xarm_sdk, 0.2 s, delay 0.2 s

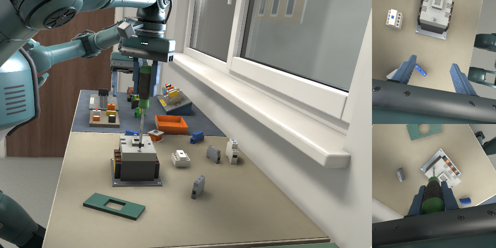R 421 -91 241, 0 1 -100, -90 43 0, 29. L 385 144 175, 3 -46 -89, -100 -8 1, 68. Base. Camera 377 -850 402, 19 94 -29, 98 -16 12
right.set_servo_cartesian([421.2, -90.8, 240.8, 179.9, 0.3, -115.2])
right.set_gripper_position(222)
left.set_servo_cartesian([385.3, 143.8, 175.0, 179.6, -27.6, -85.1])
left.set_gripper_position(527)
base.move(0.0, 0.0, 0.0)

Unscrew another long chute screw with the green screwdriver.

right.set_servo_cartesian([421.6, -91.7, 241.1, 179.8, -0.2, -168.3])
right.set_gripper_position(0)
left.set_servo_cartesian([385.3, 143.7, 174.8, 179.6, -27.6, -85.1])
